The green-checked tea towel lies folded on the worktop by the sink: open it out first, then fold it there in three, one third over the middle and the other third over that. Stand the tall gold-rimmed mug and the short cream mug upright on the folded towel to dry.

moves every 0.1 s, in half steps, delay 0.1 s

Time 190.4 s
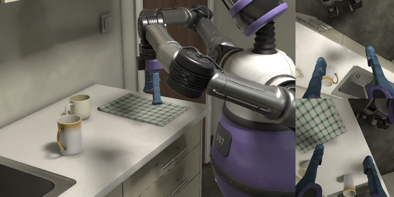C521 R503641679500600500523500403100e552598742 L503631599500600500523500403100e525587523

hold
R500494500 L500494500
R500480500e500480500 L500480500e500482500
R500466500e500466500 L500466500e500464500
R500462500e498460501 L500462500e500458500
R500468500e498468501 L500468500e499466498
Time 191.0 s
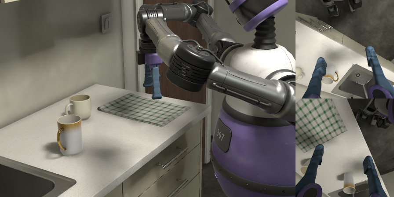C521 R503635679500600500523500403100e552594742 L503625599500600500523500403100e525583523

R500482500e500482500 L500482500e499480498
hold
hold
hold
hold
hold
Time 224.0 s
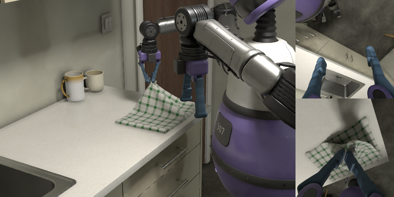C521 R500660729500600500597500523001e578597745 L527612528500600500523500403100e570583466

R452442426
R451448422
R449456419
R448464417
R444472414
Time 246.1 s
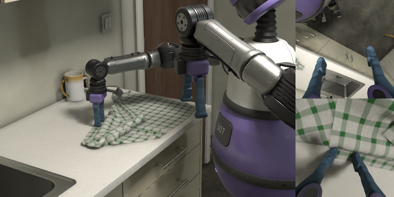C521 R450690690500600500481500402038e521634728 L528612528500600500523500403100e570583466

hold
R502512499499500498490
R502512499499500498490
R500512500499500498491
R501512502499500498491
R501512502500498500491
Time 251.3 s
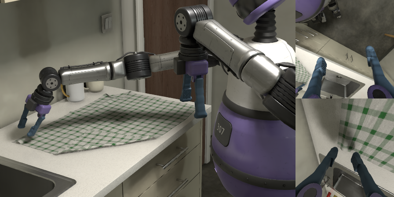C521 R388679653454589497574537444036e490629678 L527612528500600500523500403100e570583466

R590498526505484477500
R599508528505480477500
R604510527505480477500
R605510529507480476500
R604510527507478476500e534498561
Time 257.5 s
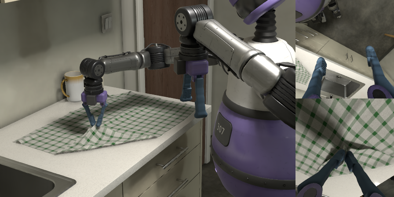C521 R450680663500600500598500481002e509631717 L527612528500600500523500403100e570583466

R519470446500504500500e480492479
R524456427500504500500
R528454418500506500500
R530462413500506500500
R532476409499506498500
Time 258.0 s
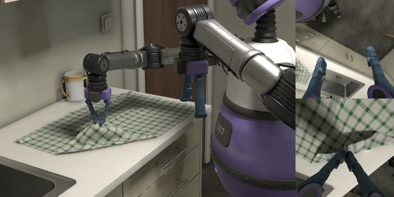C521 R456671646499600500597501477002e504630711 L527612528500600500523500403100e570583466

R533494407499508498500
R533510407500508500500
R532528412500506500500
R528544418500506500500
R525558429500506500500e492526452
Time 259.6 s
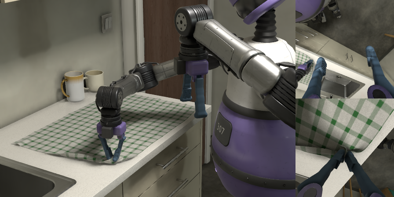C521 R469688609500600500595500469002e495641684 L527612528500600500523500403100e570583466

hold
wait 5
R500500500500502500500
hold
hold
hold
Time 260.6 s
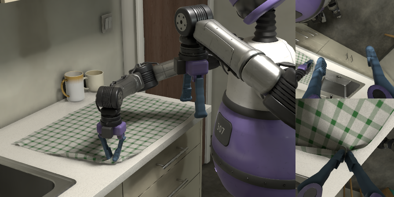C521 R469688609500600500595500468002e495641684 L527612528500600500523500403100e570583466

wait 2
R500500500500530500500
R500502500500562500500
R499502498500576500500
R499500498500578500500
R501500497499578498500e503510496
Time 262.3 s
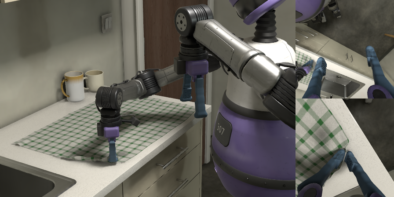C521 R469688608500600500509500400002e497648682 L527612528500600500523500403100e570583466

hold
hold
hold
hold
R500500500500500500540
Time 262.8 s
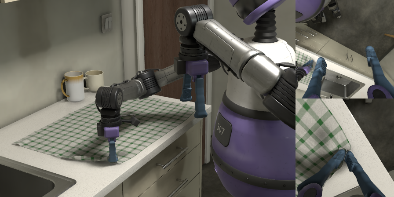C521 R469688608500600500509500400002e497648682 L527612528500600500523500403100e570583466

R500500500500500500540
R500500500500500500540
R500500500500500500540
R500500500500500500523
hold
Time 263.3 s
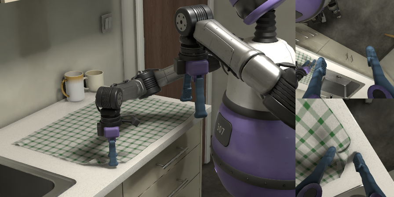C521 R469688608500600500509500400051e497648682 L527612528500600500523500403100e570583466

hold
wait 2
R499500482496500500500
R497500456487500501500
R496500438480500502500
R497496431476500502500
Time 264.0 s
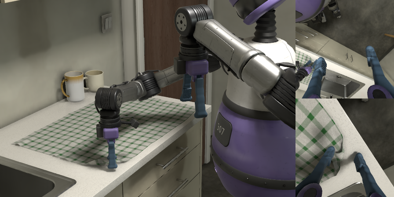C521 R468688602500600493509494401051e497648679 L527612528500600500523500403100e570583466

R497478445482500501500
R499458469491500500500
R499452489
R499458498
R500472500
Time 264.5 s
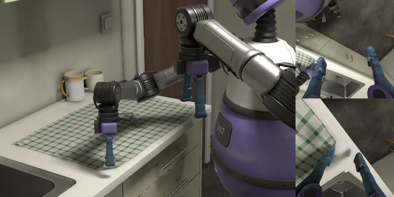C521 R468680592499599483509483402051e496648674 L527612528500600500523500403100e570583466

hold
hold
hold
hold
R500500537500506500484
R499502573502512499500e511500567
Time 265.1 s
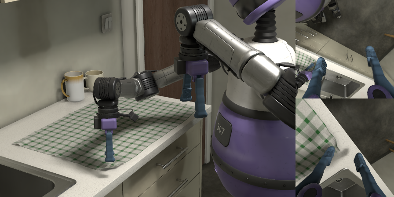C521 R468677593499599483509483402051e495646673 L527612528500600500523500403100e570583466

R500502596502514499500e518498583
R499502603504516498500e526496589
R500502607504516498500
R500502607504516498500
R500502607503516496500
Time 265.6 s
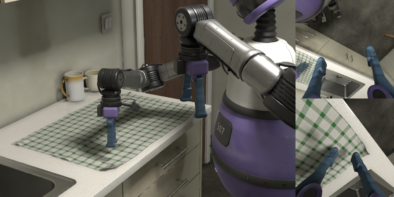C521 R468678620497599485495485401035e501646695 L527612528500600500523500403100e570583466

R500502607503516496500
R500502607504516498500
R500502607505516497500
R500502607505516497500
R500502607504516498500
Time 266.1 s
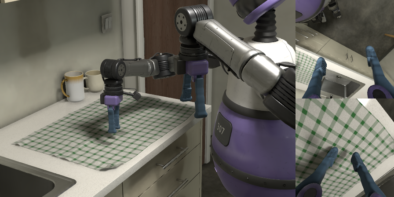C521 R468678650498599488479488403035e514641718 L527612528500600500523500403100e570583466

R500500607504518498500
R500500607504516498500
R500502607504516498500
R500502607504516498500
R498502608504516498500
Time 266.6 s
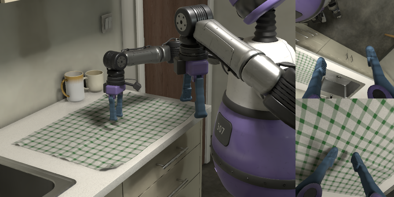C521 R468678680497600491464491407035e530631734 L527612528500600500523500403100e570583466

R500502607504516498500
R500502607504518498500
R500502607504518498500
R500502607504516498500
R500500607504516498500
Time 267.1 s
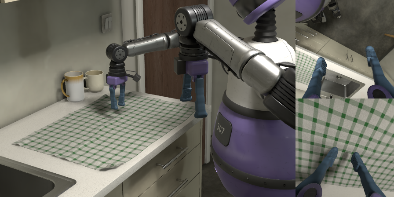C521 R468679709498600494449494414035e542617742 L527612528500600500523500403100e570583466

R500500607504516498500
R500502607504516500500
R500504607504516500500
R500502607504518498500
R500502607504518498500
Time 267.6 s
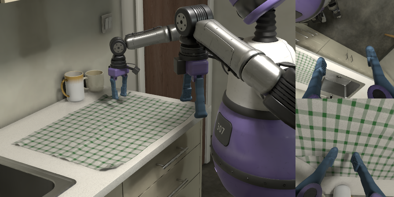C521 R468679739499600497436497423035e547609744 L527612528500600500523500403100e570583466

R500504605504516498500
R501514593504514498500
R498526576504512498500
R499534548504508500500
R498534522
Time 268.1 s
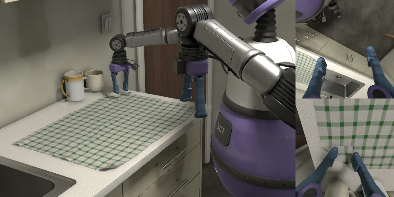C521 R468683764500600499426500432035e544614743 L527612528500600500523500403100e570583466

R498532505
R500530500
R502520499
R500506500500500500500
hold
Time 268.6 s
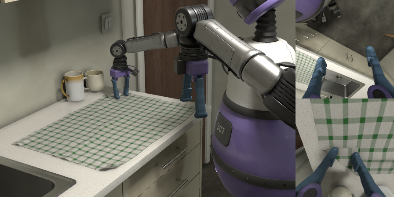C521 R468689766500600500426500433035e543617742 L528612528500600500523500403100e570583466

hold
R500508500499500498490
R500510500500500500490
R500512500500500500490
hold
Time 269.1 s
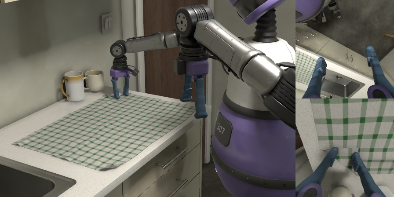C521 R468689766500600500426500433031e543618742 L528612527500600500523500403100e570583466

R499510498499500498490
R499510498499500498490
R500508500500500500492
R500508500500500500492
R500508500500500500492
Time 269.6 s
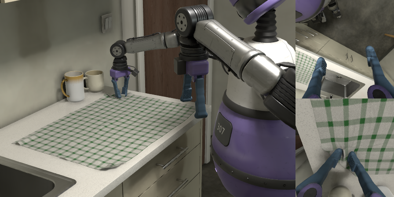C521 R468690766500600500426500433016e543618742 L528612528500600500523500403100e570583466

hold
hold
hold
R499506498499500498495
hold
hold
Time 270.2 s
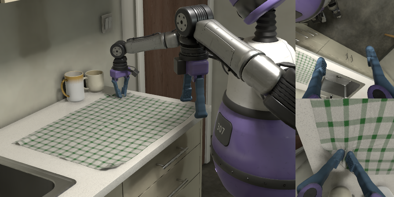C521 R468690766500600500426500433006e543618742 L528612528500600500523500403100e570583466

hold
hold
R498490505500476500500
R497476511500454500500
R496474514500444500500
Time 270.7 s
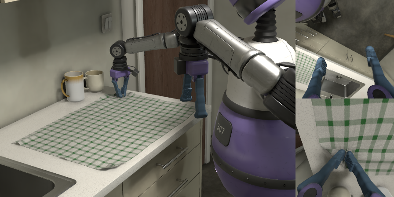C521 R468689766500600500431500428002e543618742 L527612528500600500523500403100e570583466

R496484514500440500500
R496494514500438500500
R495502512500438500500
R497508511500438500500
R496508514500438500500
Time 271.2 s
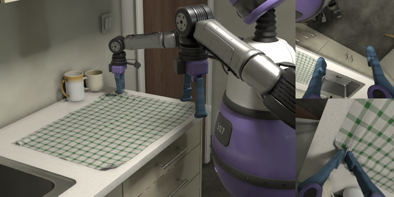C521 R467686770500600500480500402001e541619741 L527612528500600500523500403100e570583466

R496508514500444500500
R497508511500452500500
R499506507501470502500e498494501
hold
hold
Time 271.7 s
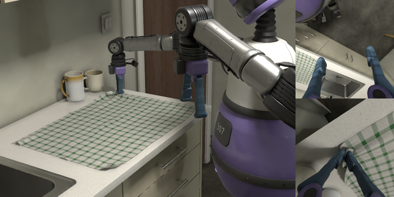C521 R466688773500600500526500403001e539621740 L527612528500600500523500403100e570583466

hold
hold
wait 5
R500500500500500500540
R500500500500500500540
R500500500500500500540
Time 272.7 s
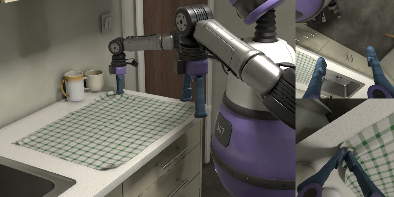C521 R466688773500600500526500404008e539621740 L527612528500600500523500403100e570583466

R500500500500500500534
hold
hold
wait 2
R499500503
R489500526508500502500
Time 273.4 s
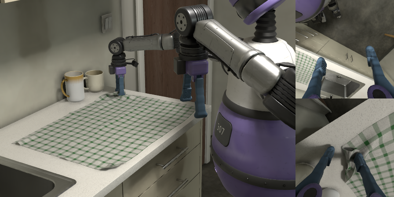C521 R466688773500600500526500404052e539621740 L527612528500600500523500403100e570583466

R478500555517500507500
R475488566523500508500
R478470560520500507500
R488454536514500504500
R495450512
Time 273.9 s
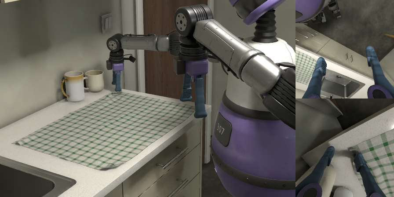C521 R461684786495599515526515405052e534623738 L527612528500600500523500403100e570583466

R500466500503500501500
R500488500
hold
hold
hold
R529500482498508501484
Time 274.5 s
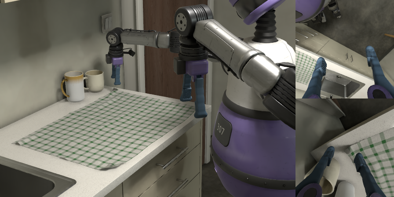C521 R461678787494598517526517405052e534621738 L527612528500600500523500403100e570583466

R559502461496516502500
R579502445496520500500
R586502437493524499500
R591504437491526500500e571400505
R595506436491526500500
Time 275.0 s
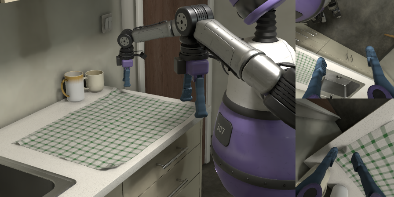C521 R476678776496599515512516402036e552602744 L528612528500600500523500403100e570583466

R595506436491526500500
R593504437492526498500
R591504437492526498500
R591504437493526499500
R593504437491524500500
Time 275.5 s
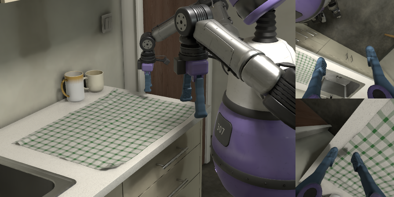C521 R501680759499599510488510401036e568582741 L527612528500600500523500403100e570583466

R593504437491524500500
R592504438493526499500
R591504437493526499500
R589504438493526499500
R588506440493524499500
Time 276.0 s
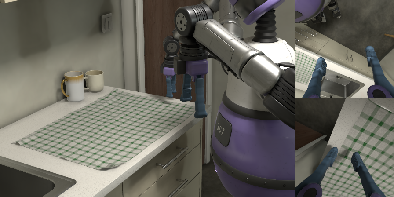C521 R526681742499600504465504406036e582568733 L527612528500600500523500403100e570583466

R580512447495522498500
R566518455495522498500
R543526470
R521532484
R508534493
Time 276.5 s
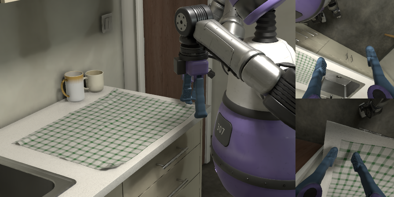C521 R545685729500600500448500415036e586561727 L527612528500600500523500403100e570583466

R504530498
R500518500
R501508502500502500500
R499508503
hold
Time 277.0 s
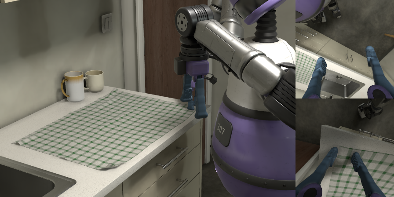C521 R546690728500600499448499415036e583563730 L528612527500600500523500403100e570583466

R497508504502500499464
hold
hold
R501506506
hold
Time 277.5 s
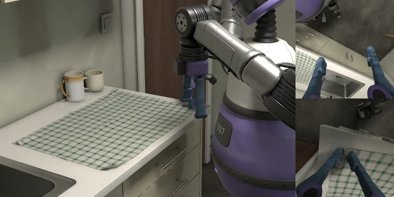C521 R546690728500600499447499415002e583564730 L527612528500600500523500403100e570584466

hold
hold
hold
hold
hold
R494474489498500496500
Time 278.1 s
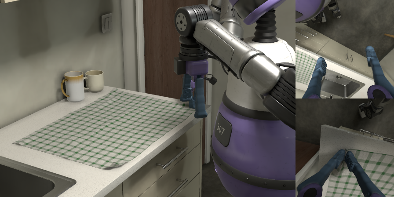C521 R546690728500600500447500415001e582563730 L527612528500600500523500403100e570583466

R488442479495500491500
R483418468493498488500
R481412460491498487500
R476414452491500487500e535486476
R471420443492500489500e537510496
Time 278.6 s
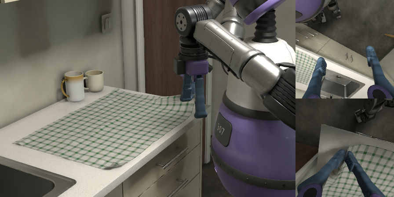C521 R543674722508600496448500415001e588557723 L527612528500600500523500403100e570583466

R464430435492500489500e531538524
R460440426492500489500e505542538
R457452421493500492500e468528533
R452462417494500494500
R450474413494500494500
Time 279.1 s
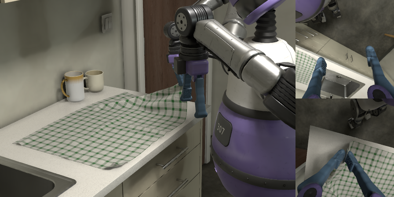C521 R533656704517598490448500415001e590563727 L527612528500600500523500403100e570583466

R451486411495500496500
R449500411
R450512413
R453522419e387544514
R458528423e390550508
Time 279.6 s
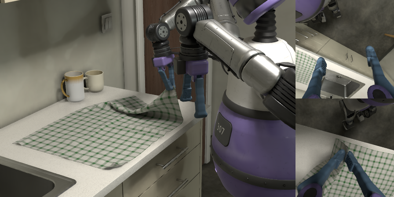C521 R519654680521597489448501414001e564570735 L527612528500600500523500403100e570583466

R462534434e402548499
R465538444e413524482
R469540448498502501500e420494462
R468552447e416480446
R468568445e406486433
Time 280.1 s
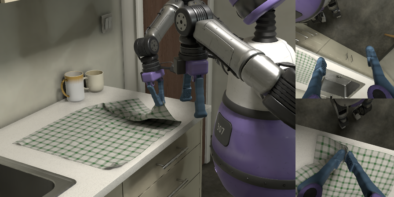C521 R509663663521597488448501415001e537576731 L527612528500600500523500403100e570583466

R469578448e408500432
R474582457e417514436
R482572467496500502500e435520449
R487554475
R491532487
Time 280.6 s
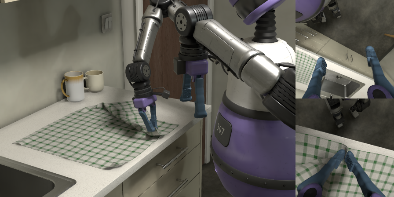C521 R502683650521597488448501415001e513577713 L527612528500600500523500403100e570583466

R497514495
hold
R500500500
hold
hold
hold
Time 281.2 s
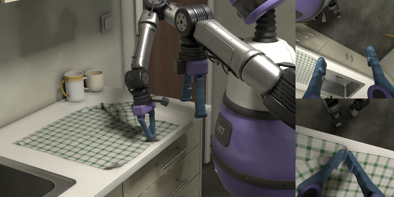C521 R501687648520597487448499415001e509578710 L527612528500600500523500403100e570583466

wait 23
R500500500500500500540
R500500500500500500540
R500500500500500500540
R500500500500500500534
hold
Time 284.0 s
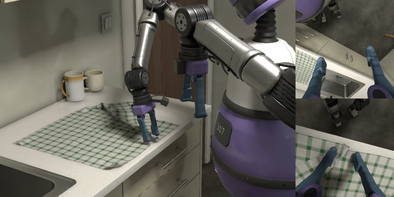C521 R501687648520597487448500415043e509578710 L527612528500600500523500403100e570583466

hold
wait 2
R498500496
R485500472491502505500
R471500443482502510500
R468484438480502509500
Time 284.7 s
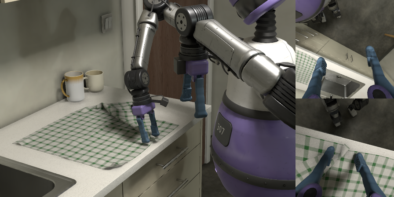C521 R500687646519597484447496415052e509579709 L527612528500600500523500403100e570583466

R474464448481502508500
R486452471488502507500
R497450490
R500468500
R501490502
